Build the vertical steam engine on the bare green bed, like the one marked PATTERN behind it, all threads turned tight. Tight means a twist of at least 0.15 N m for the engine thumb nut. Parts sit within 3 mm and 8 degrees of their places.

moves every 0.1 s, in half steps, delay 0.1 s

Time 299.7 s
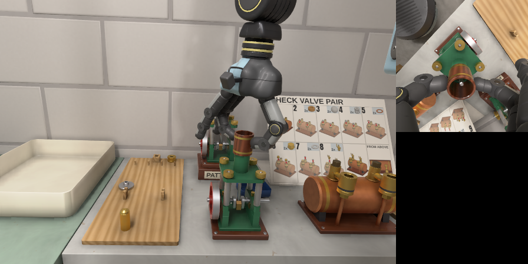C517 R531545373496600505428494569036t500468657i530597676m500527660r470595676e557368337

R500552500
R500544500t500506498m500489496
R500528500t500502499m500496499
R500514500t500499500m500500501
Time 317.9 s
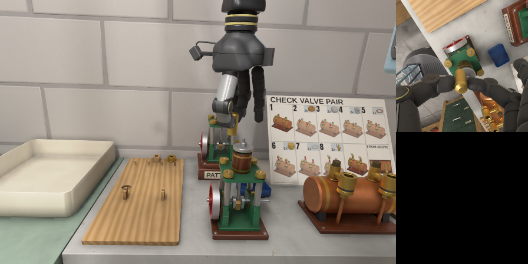C517 R529532372502600505547495588016t500478657i530594676m500517660r470594676e543359318

R514520504
R503510503501500497500
hold
hold
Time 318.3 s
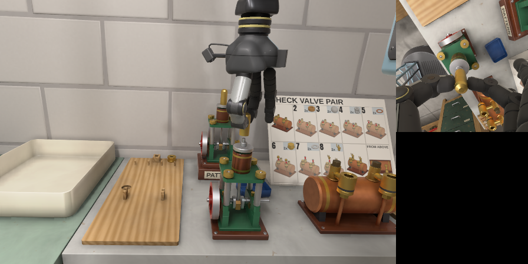C517 R532534373503600505547494588016t500478657i530594676m500517660r470594676e542361320

hold
R501504502
R502508499
R501510497501500502500
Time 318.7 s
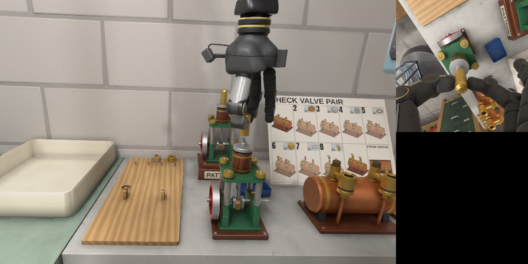C517 R532535373503600505547494588016t500478657i530594676m500517660r470594676e542361321

R501512497
R502512499
R500510500
R500508500
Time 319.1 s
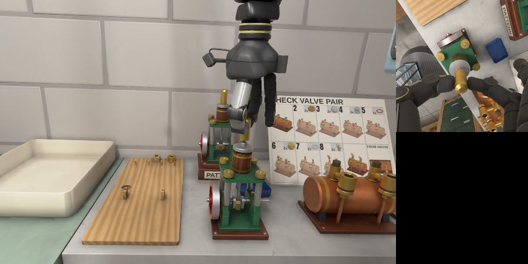C517 R532537373502600505547494588016t500478657i530594676m500517660r470594676e542363323

R500508500499500503500
R501510497
R502508499
hold
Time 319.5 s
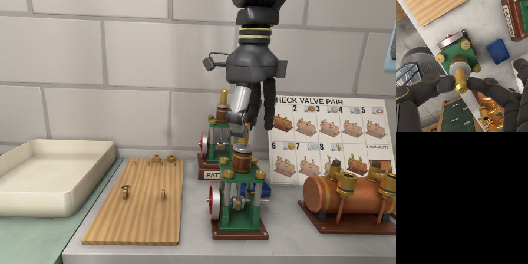C517 R532539373501600505547495588016t500478657i530594676m500517660r470594676e543364325

hold
R500500500
hold
R500502500t500503499m500495498
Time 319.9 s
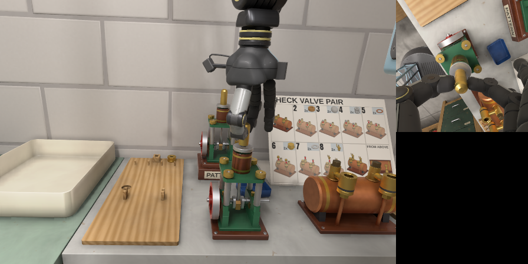C517 R532540373501600505547495588016t500478657i530594676m500517660r470594676e543364325

R500504500t500501500m500498500
R502508499t500499500m500501500
hold
Rt500499499m500501499
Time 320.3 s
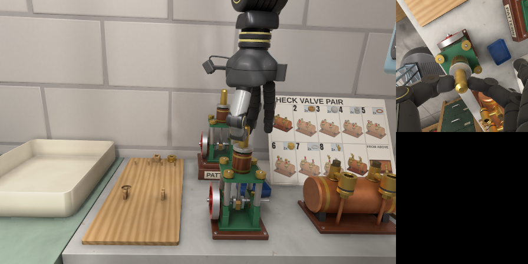C517 R532541373501600505547495588018t500477658i530594676m500518661r470594676e543365326

R500500500t500499500
Rt500496500i500502499m500504500r500502499
Rt500494501i500512494m500507500r500513494
Rt500494503i500513493m500507502r500513493
Rt500484513i500513493m500517512r500514492
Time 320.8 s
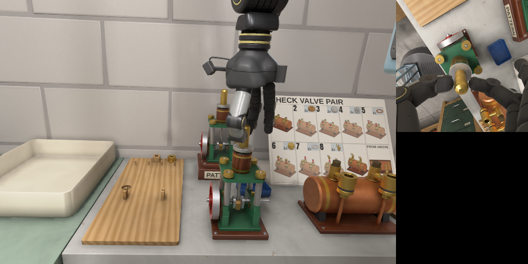C517 R532541373501600505547495588027t500473658i530601673m500523660r470602673e543365326

Rt500464520i500515491m500538519r500514490
Rt500446516i500516489m500555515r500516489
Rt500452506i500513490m500548505
Rt500472499m500529498r500507494
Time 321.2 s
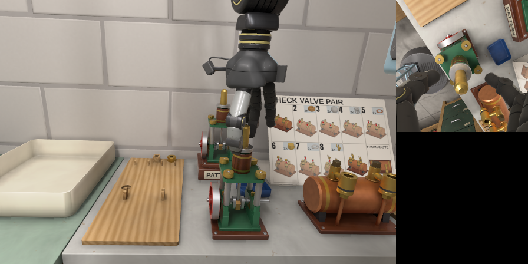C517 R532541373501600505547495588119t500429679i530620661m500572681r470621660e543365326

Rt500486497r500502498
Rr500502498
Rr500504496
hold
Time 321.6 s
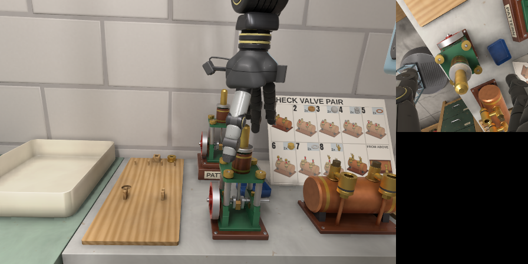C517 R532541373501600505547495588152t500408677i530625657m500590678r470622659e543365326

R500498500
R500496500
hold
hold
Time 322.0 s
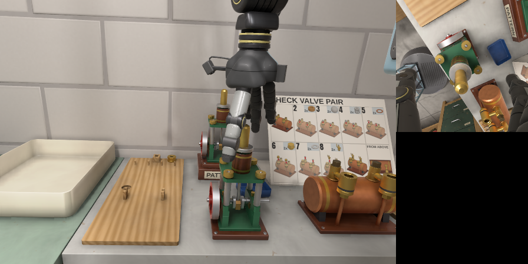C517 R532541373501600505547495588152t500407676i530625657m500590678r470622659e543364326

R502498499
R502482499
R500450500
R499422498
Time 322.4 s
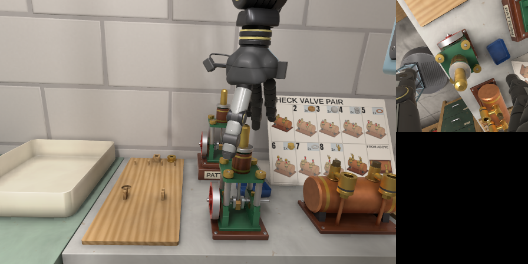C517 R532536373501600505547495588152t500407676i530625657m500590678r470622659e544361322

R501408497
R499410503499494498500
R487418511499482498500
R475444521499466498500
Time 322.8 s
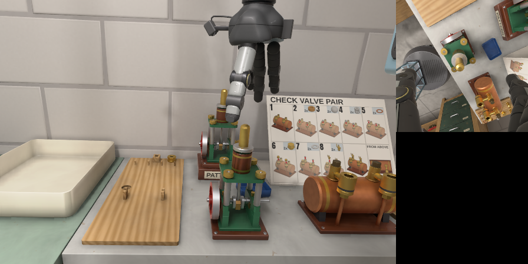C517 R531518373501600505542495591152t500407676i530625657m500590678r470622659e550351310

R465484528499448498500
R459518536499438498500
R454534540500436500500
R454536540500436500500
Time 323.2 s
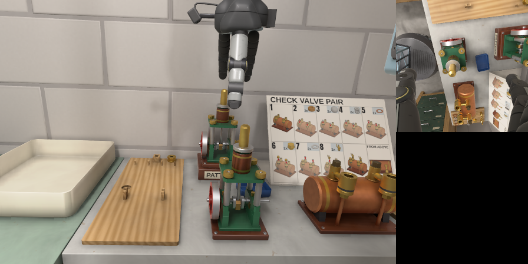C517 R522518380500600505502495600152t500407676i530625657m500590678r470622659e550354316

R456536539501434502500
R457536541501434502500
R455536544501436502500
R455536544500436500500
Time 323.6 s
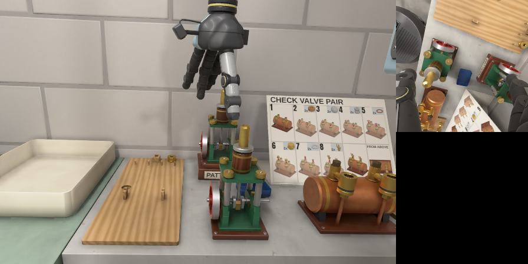C517 R512527390497600504450495587152t500407676i530625657m500590678r470622659e551363328

R456536546500436500500
R456536548503436501500
R456536552503436501500
R454534553501436502500
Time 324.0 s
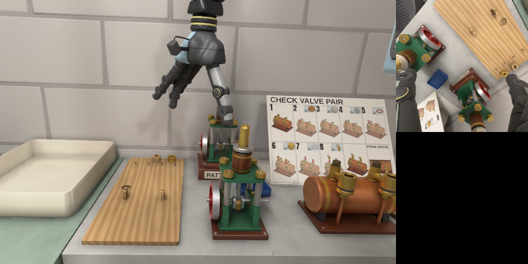C517 R503534399496600503419495559152t500407676i530625657m500590678r470622659e552374341

R455534556501436502500
R456536558501436502500
R454536559503436501500
R453536561503436501500
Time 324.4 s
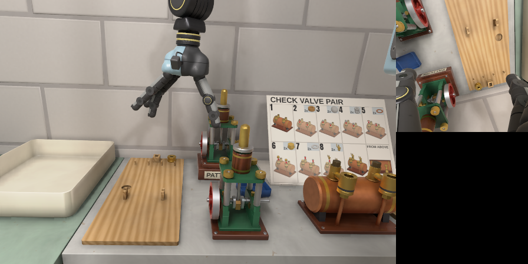C517 R494541411495600500401495516152t500407676i530625657m500590678r470622659e554388353

R453534563503434501500
R456534565500436500500
R456536567500436500500
R452536568503436501500
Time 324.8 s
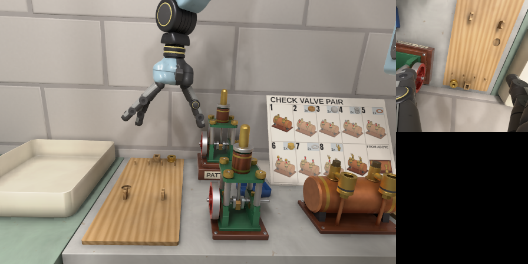C517 R484548424496600497405495469152t500407676i530625657m500590678r470622659e553407364

R453536570503434501500
R456542567503438501500
R459558562503442501500
R465576549503454501500e449608506
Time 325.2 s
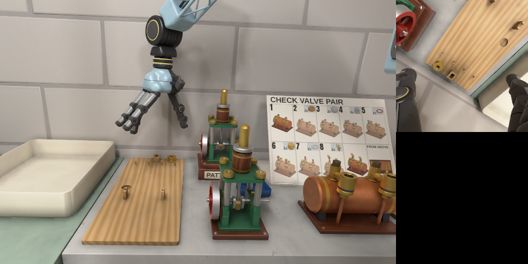C517 R475558439497600496429494430152t500407676i530625657m500590678r470622659e548431370

R479588528503474501500e456590500
R490584509503490501500e470568497
R499570503e485552499
R500546500
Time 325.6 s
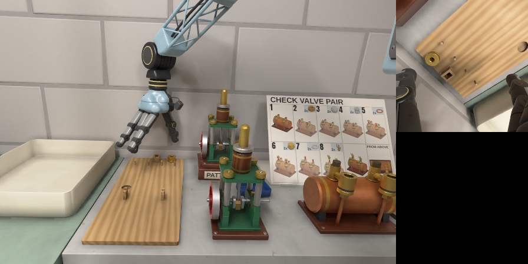C517 R472575442497600495438494422152t500407676i530625657m500590678r470622659e541448370

R500522500
hold
hold
hold
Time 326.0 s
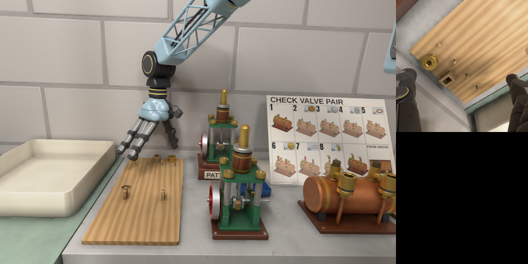C517 R472578442496600496438494422152t500407676i530625657m500590678r470622659e541450370

hold
R498512501
R496524501
R496530499
R497524499
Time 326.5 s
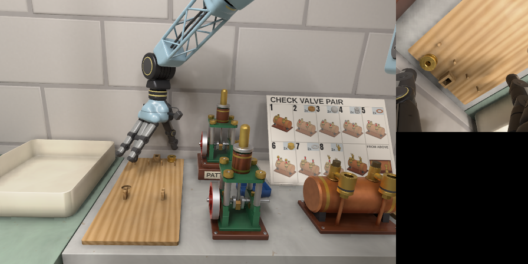C517 R471581443496600496438494422152t500407676i530625657m500590678r470622659e540454370

R498516494
R499510490
R497506484
R498500482
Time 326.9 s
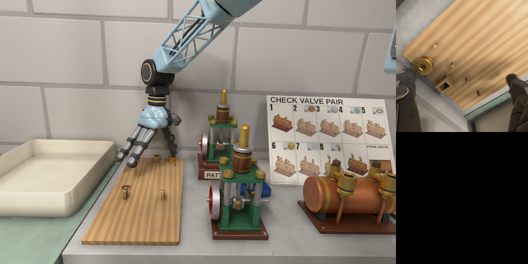C517 R471584441496600496438495422152t500407676i530625657m500590678r470622659e539455370

R497498478
R497500478
R495500478
R496500480t500501500
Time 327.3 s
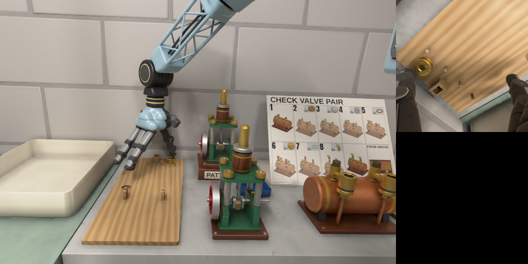C517 R470584437497600496438495422152t500407676i530625657m500590678r470622659e539451370

hold
R501500496
hold
hold
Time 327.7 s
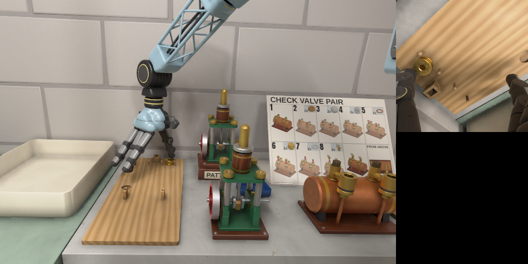C517 R470584435497600496438495422152t500408676i530625657m500590678r470622659e539449370

R499500490
R498500480
R496500474
R496500474
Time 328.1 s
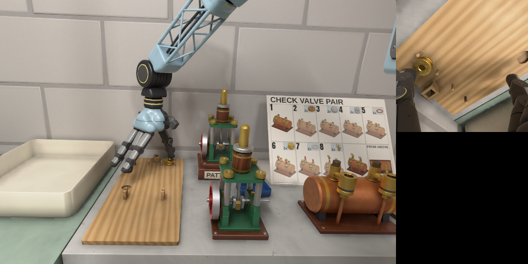C517 R469584433496600496438495422152t500407676i530625657m500590678r470622659e539447369

R496500474
R496500476
R496500474
R496500474
